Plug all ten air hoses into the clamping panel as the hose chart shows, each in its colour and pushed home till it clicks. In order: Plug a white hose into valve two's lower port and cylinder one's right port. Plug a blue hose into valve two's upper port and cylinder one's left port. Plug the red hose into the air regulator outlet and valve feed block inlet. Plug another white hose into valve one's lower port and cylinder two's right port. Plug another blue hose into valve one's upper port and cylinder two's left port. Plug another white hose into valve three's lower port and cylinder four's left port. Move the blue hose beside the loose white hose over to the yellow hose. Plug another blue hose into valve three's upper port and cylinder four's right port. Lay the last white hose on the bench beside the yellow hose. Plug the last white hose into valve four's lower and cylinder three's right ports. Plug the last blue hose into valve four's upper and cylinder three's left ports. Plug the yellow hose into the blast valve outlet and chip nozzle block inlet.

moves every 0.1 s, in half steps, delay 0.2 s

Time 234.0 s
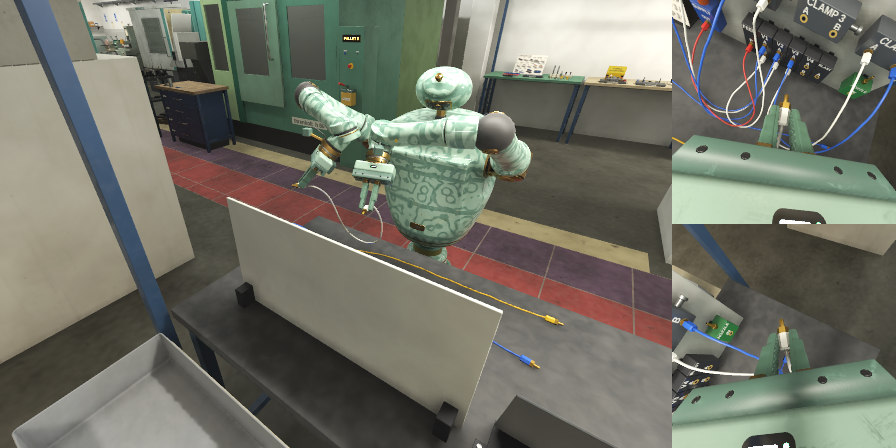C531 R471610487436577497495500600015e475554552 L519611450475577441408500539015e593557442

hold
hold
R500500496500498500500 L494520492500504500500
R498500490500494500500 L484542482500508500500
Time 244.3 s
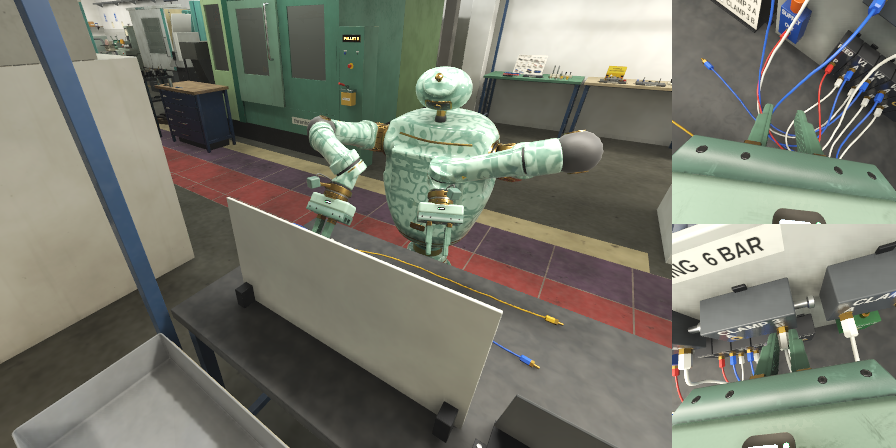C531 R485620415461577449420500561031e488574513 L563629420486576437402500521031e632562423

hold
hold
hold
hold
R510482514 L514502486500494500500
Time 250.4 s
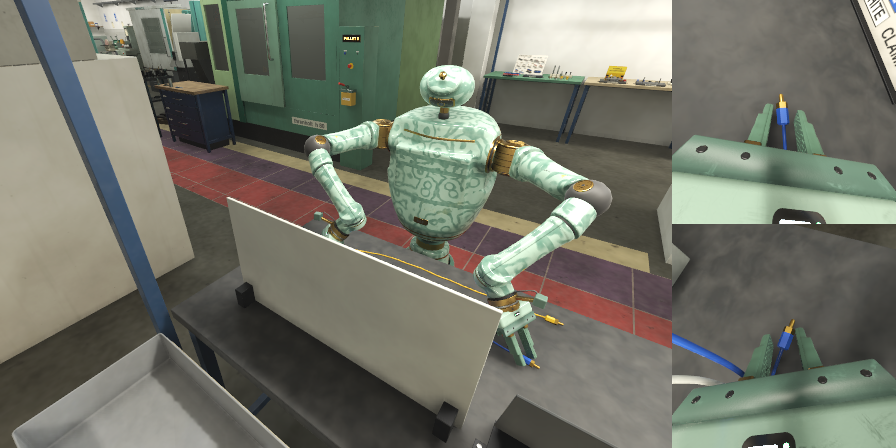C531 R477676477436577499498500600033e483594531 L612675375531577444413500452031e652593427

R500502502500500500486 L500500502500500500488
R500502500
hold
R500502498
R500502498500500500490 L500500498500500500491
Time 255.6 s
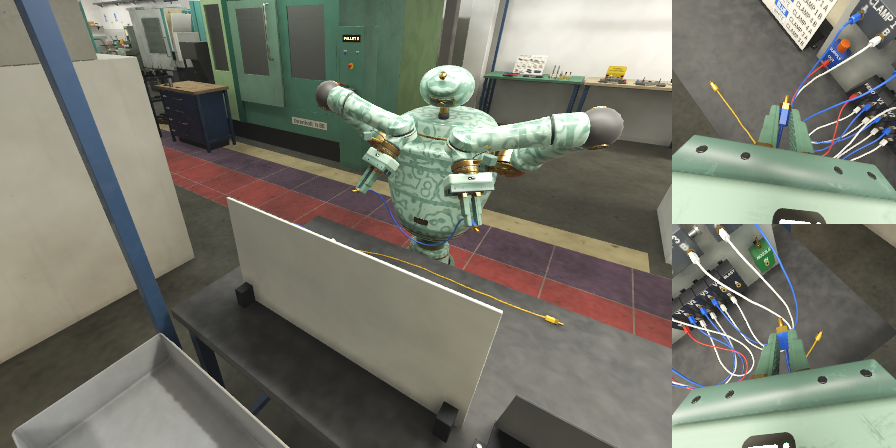C531 R517611478442577471455500589013e494552538 L585610425506577436400500491015e650554439

R500502480500494500500 L492498498500504500500
R498504458500488500500 L482498492500510500500
R497506434500484500500 L472500486500516500500
R495510416498480500500 L466500484500518500500
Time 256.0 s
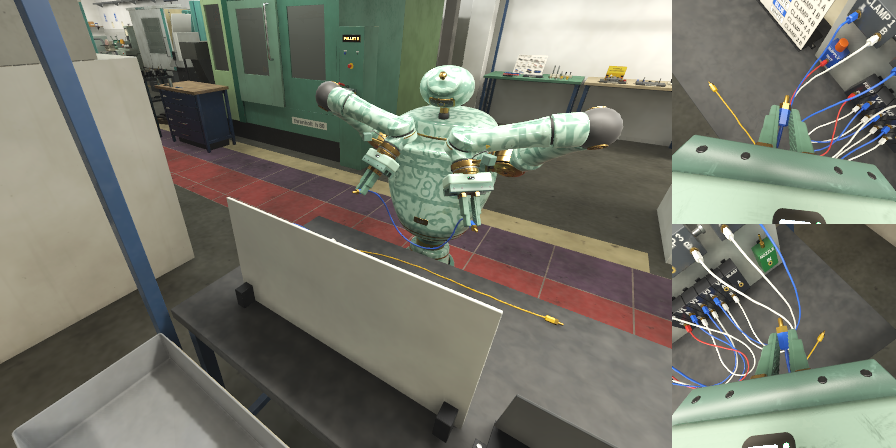C531 R516612474444577469451499587013e495553536 L583610424504577436400500495015e650554438

R491522410498476500500 L464500484500520500500
R485536412498476500500 L462500484500522500500
R481552420498476500500 L462498482500522502500
R477564428498476498500e482566476 L462498482500522502500
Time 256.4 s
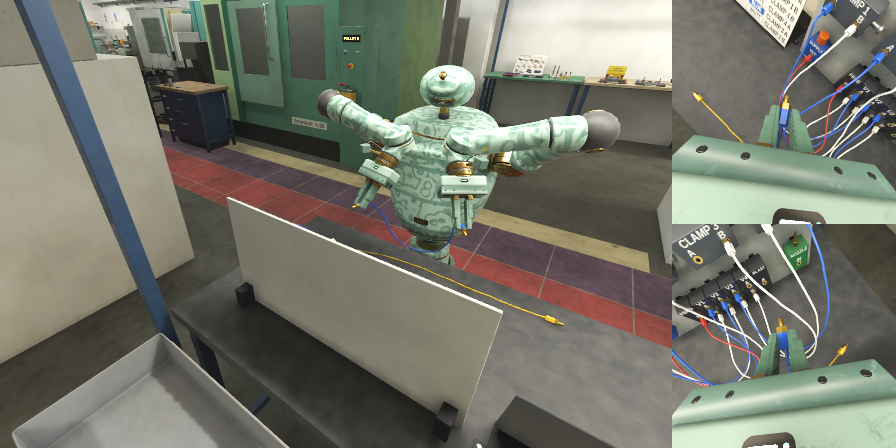C531 R514617455449577461439499579013e496560529 L575610421494577436400501510015e648556437

R473572438498476498500e480570480 L460500482500522500500
R471576444498478500500e484568484 L458500480500520500500
R470578446500482500500e488568486 L458500478498520502500
R467576444502484496500 L458502476498522502500
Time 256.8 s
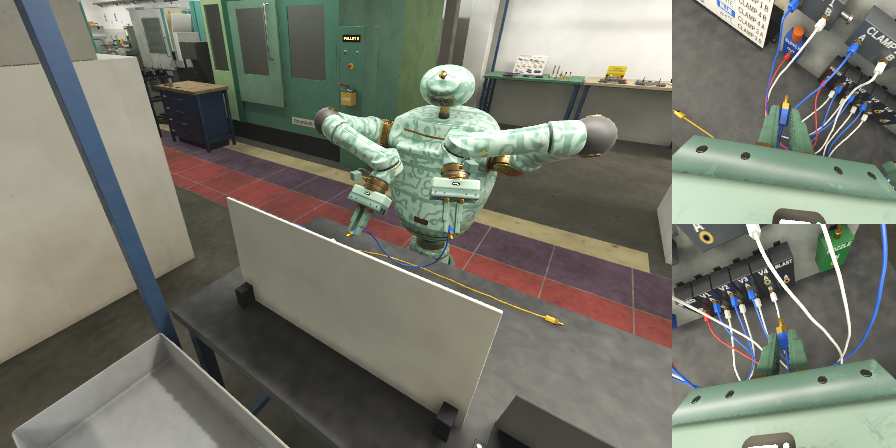C531 R509630442456577454427500569013e493570525 L567610417485577438403501524015e646558436

R461568440504488494500 L460500476500520500500
R459562440506492494500 L464502478500516500500
R459548444506496494500 L470502480500514502500
R464534448506500494500 L476502484500512502500
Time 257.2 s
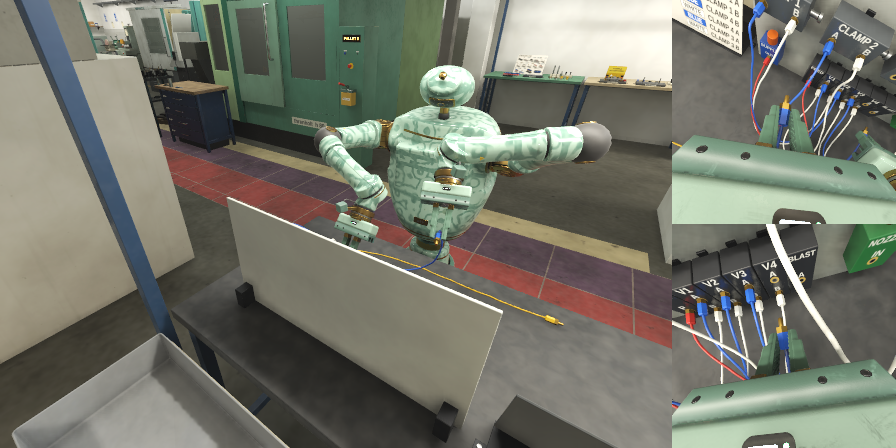C531 R500648428464580453421499561013e494587519 L557611411476577441408500539015e642561434

R472516458 L482500488500508500500
R478504470 L486498492500506500500
R486498486 L492498496
hold
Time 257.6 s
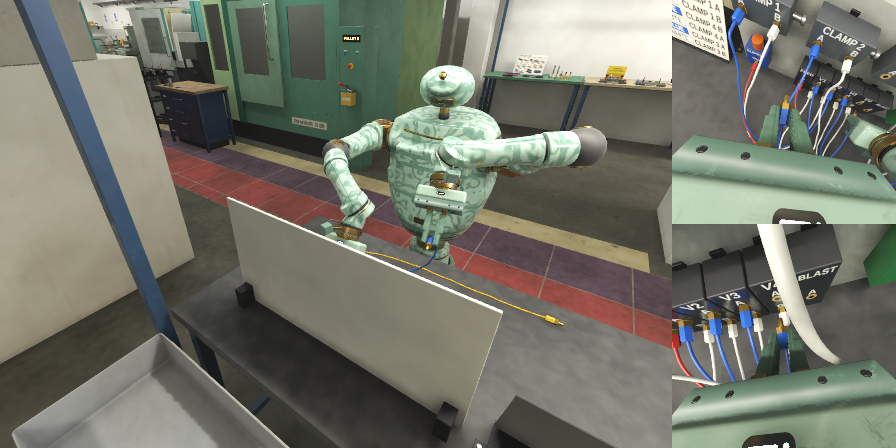C531 R493653419466583456421500561013e501594513 L552611408471577443411500545015e641563433

hold
hold
R496498496
R490496490
R490496488
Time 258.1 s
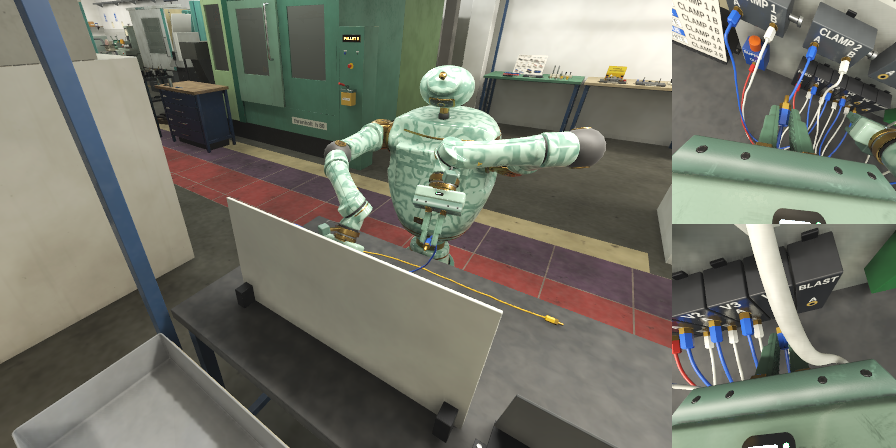C531 R492653418466582455421500561013e501594513 L552612408471577443411500545015e641563433

R494496490
R494498492
R494498492
R492498490
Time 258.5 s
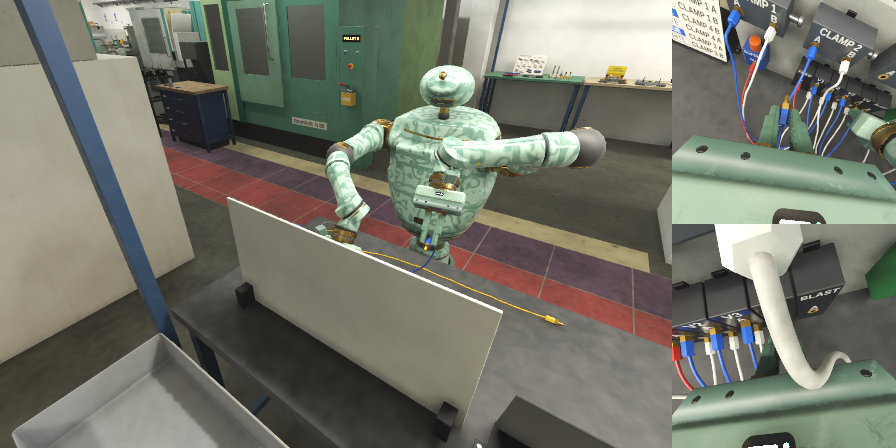C531 R490653416466583455421500561013e504595511 L552612408471577443411500545015e641563433

R492498488
R494500490500498500500
hold
hold
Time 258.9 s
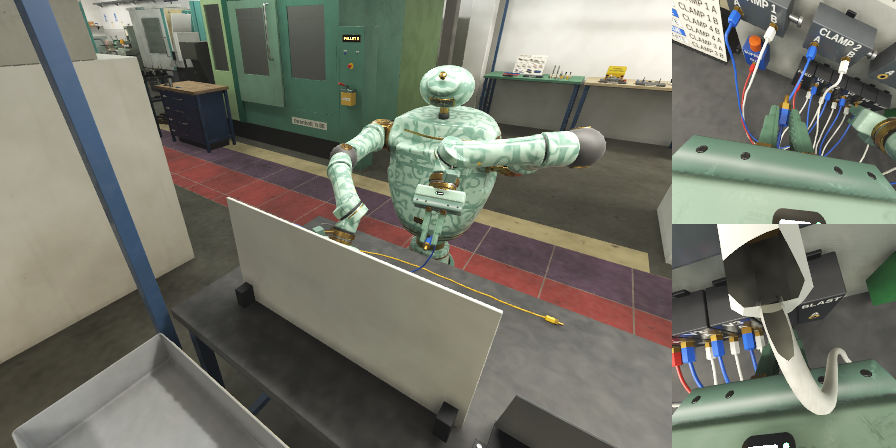C531 R489652414466583456421500561013e507596510 L552611408471577443411500545015e641563433

hold
hold
hold
hold
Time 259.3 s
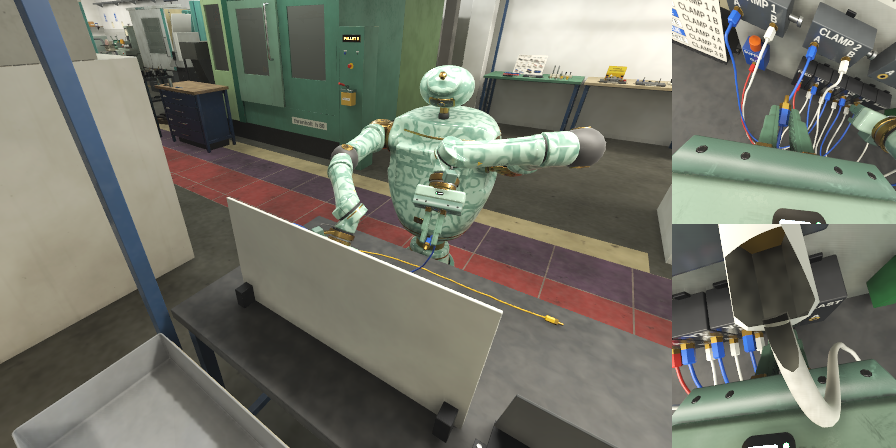C531 R488652414465583456421499561013e507596510 L552611408471577443411500545015e641563433

hold
R494500490
R490500482
R486500478
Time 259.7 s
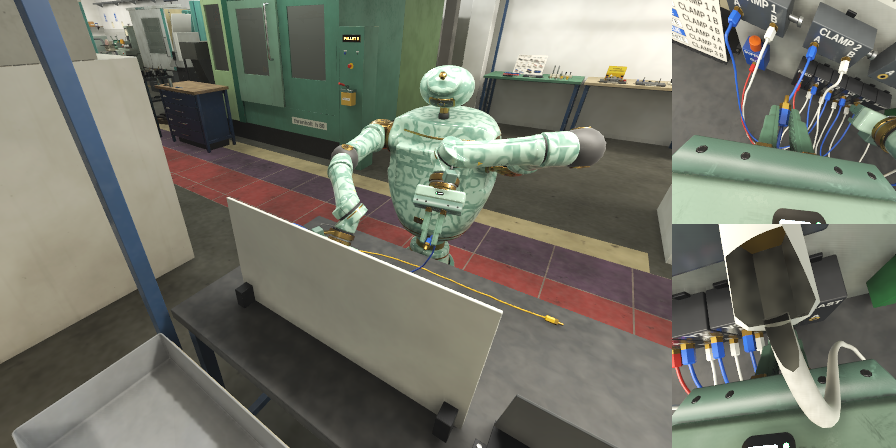C531 R488652414466583456421500561013e508597509 L552611408471577443411500545015e641563433

R484502476
hold
hold
R496500494
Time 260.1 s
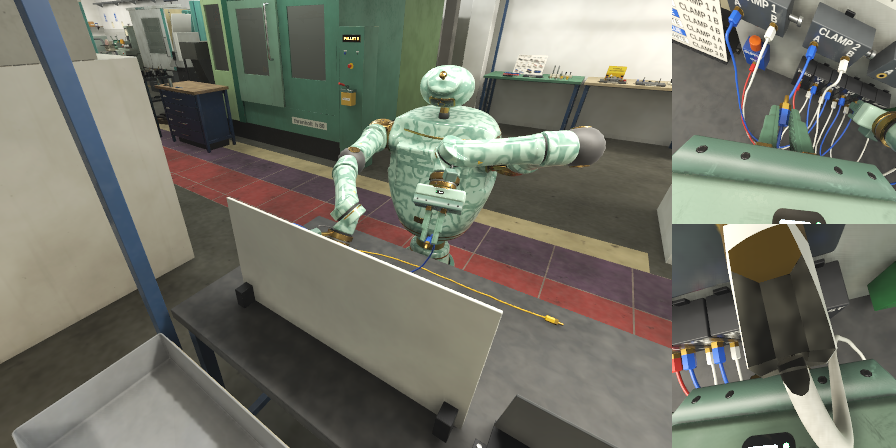C531 R487652413466584457421499561013e513598507 L552611409471577443411500545015e640563433

R502500502
R504500504
hold
hold
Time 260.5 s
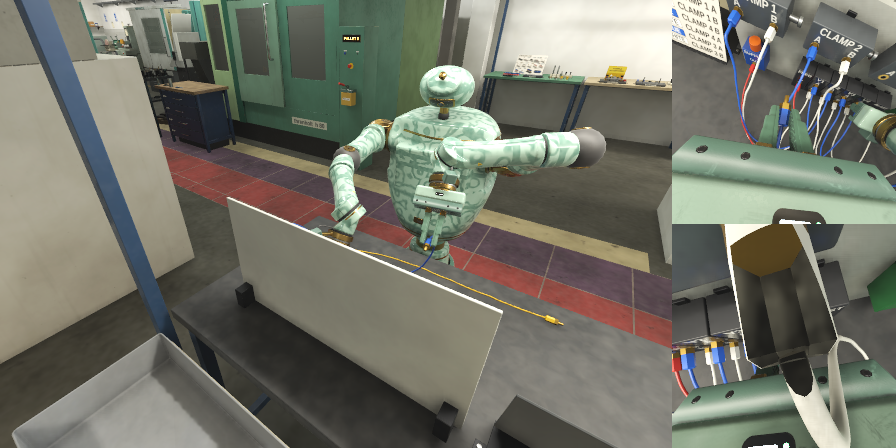C531 R487653413465583456420499561013e508597509 L552612408471577443411500545015e641564433

hold
R504500502500500498517
hold
R502498502
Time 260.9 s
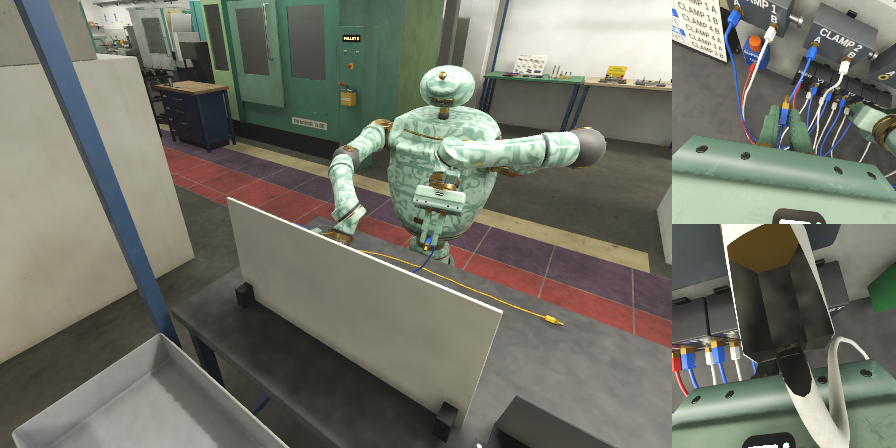C531 R488653413465583456420499561028e508597509 L552612408471577443411500545015e641563433

hold
hold
hold
R508482512492500506500
R518468528486500510500
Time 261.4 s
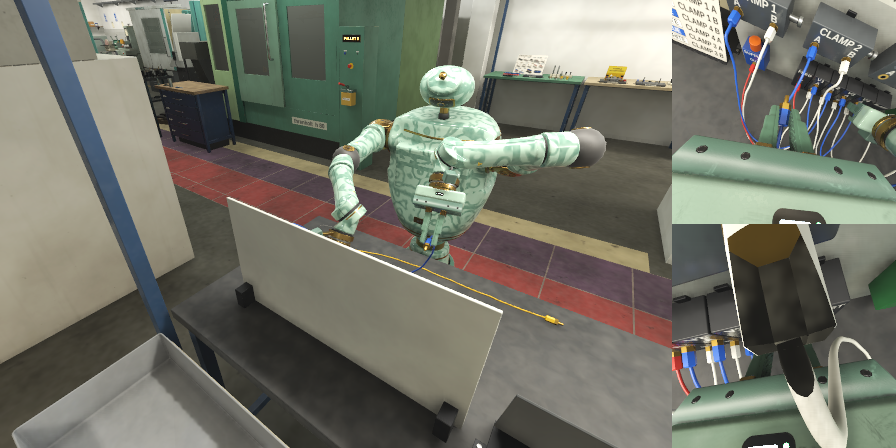C531 R488653413466583455420500561030e508597509 L552612408471577443411500545015e641563433

R530466552488504508500
R541472574494508504500e448456542
R535474588498516502500e458454540
R521474594500526500500e468456536 L498498502
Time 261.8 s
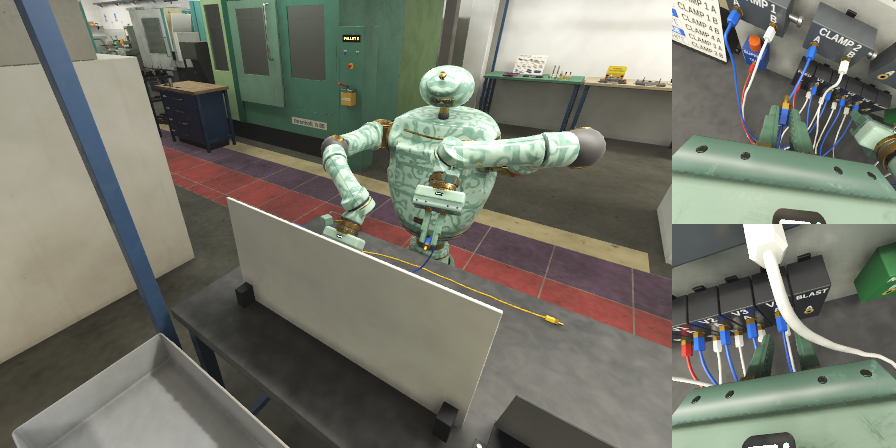C531 R494646423460577450422500563030e496588518 L552611408471577443411500545015e641563433

R503476594502532500500e478456530 L484498514
R489476590502536500500 L466496528498498500500
R481476584502538500500 L444494541498496500500
R477476580502538500500 L428492551500496500500
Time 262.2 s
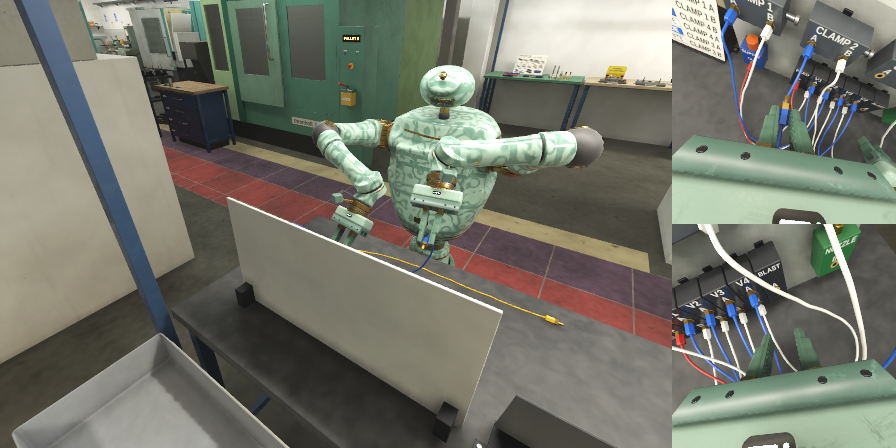C531 R496641443449576459438500578030e490578525 L548611411471577443411500545015e636563434

R473476578502538500500 L420494555500496500500
R473476576502538498500 L414496553
R473476574502538500500 L408504539500504500500
R473476574502538500500 L406514517500510500500
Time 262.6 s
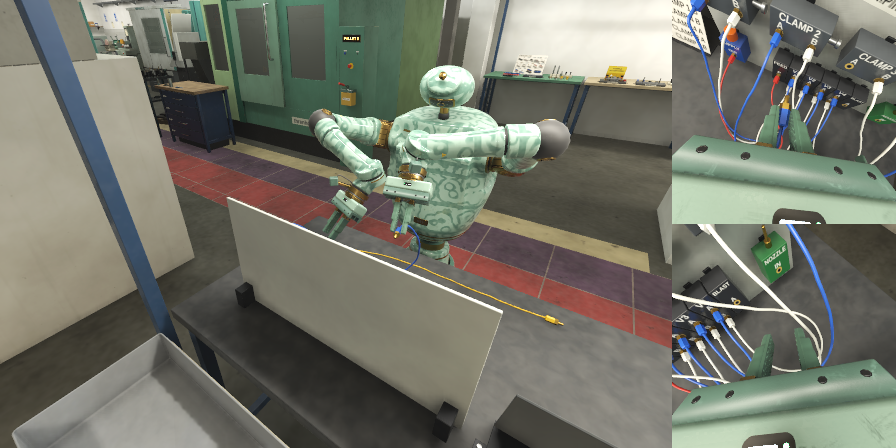C531 R491636457441576473458501591030e488572530 L534610421473577442409500542015e622560438

R475478570502538500500 L412528487498520502500
R475478566502536500500 L424536461498526502500
R480482554502528500500e490490522 L438534449500524502500
R486486542502522500500 L448524450500520502500
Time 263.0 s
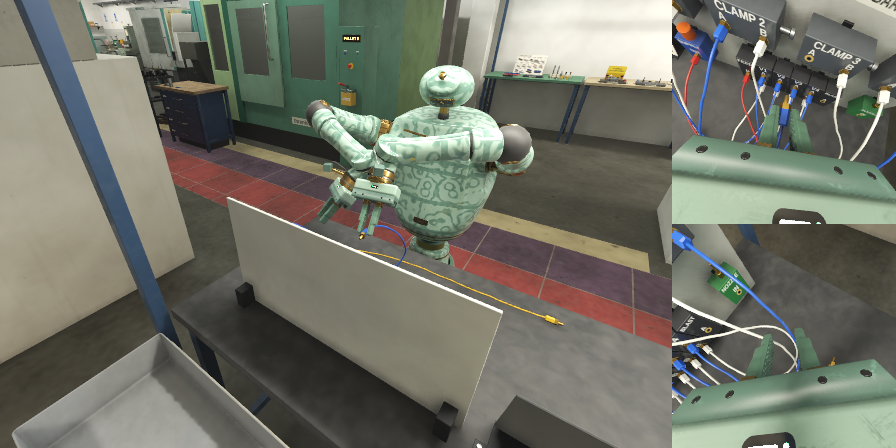C531 R485631475436577491487501599030e486565538 L512616421467577446415501553015e603567443

R492492524 L462512458498512502500
L476504466
R502500502500502500500 L490500480
hold
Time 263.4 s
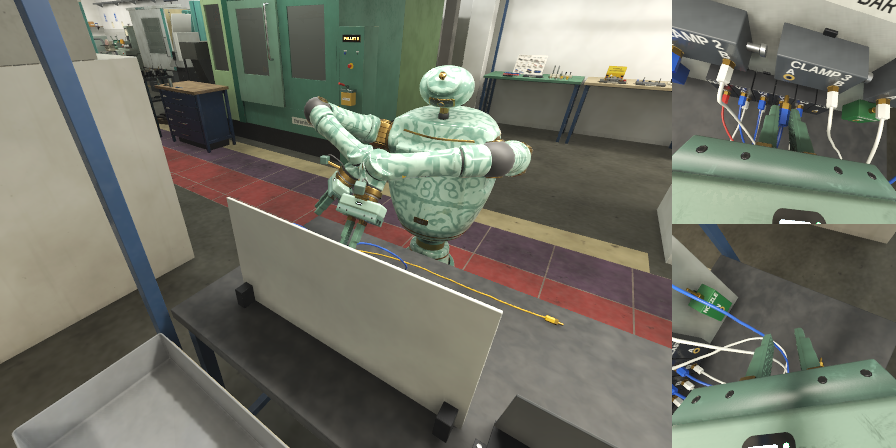C531 R483629480436577498497500600030e484564540 L503620412462577449420500560015e597574444

hold
hold
L498494492
L496492486
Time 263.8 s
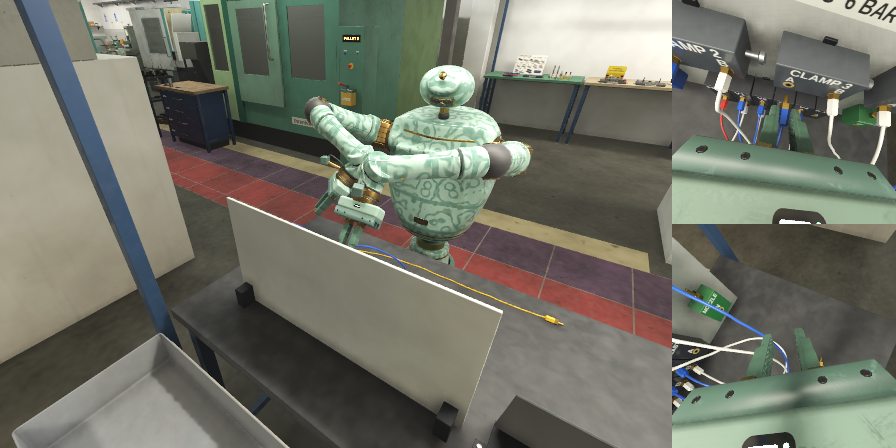C531 R483629480436577498498500600030e484564540 L502620411461577449420500560015e597575444

R500498500 L494494488
L494498490
L494498492
L494498492
